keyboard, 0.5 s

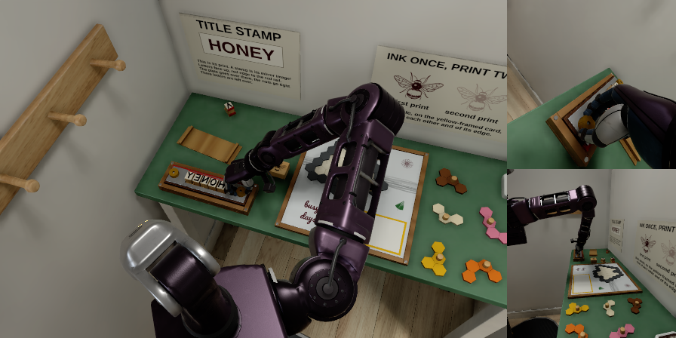R -129 940 541, 1 100 0, -100 1 10, 18, tips 13 24 105, 20 55 105, 5 56 105, -8 35 48, -18 34 44. Base. Camera 980, -9 84 54, 99 10 0

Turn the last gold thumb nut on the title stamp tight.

> e14 x15 thumb 0 -2 0 index 1 1 0
